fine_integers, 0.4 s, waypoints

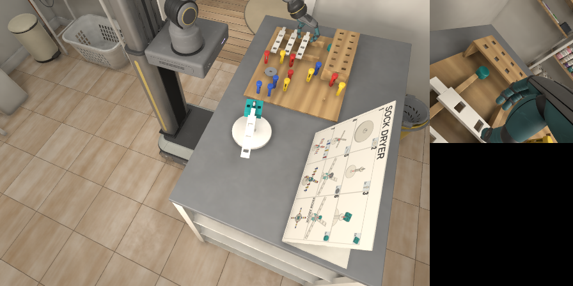R 520 214 941, -1 -1 -100, 100 2 -1, 41, tips 13 13 104, 18 66 105, 3 66 105. Base. Camera 595 -787 1717, -26 43 -87, 91 40 -7
51990,21361,94051,22036,22387,-118,4058,1264,1266,10423,1808,6587,10495,299,6580,10456,0,0,0

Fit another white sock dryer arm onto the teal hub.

51772,25581,91551,22109,22266,3,4052,1228,1307,10423,1799,6535,10492,302,6586,10451,-1,-6,-1
